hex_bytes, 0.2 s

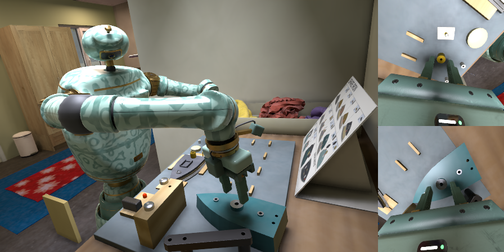R 67 321 438, 14 99 9, 53 0 -85, 44. L 60 368 933, 0 100 0, -97 0 22, 32. Base. Camera 1226, -4 31 95, 99 13 0

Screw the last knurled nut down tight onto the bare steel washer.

8008008008008008009927FC8008B9800800800B5C800800800
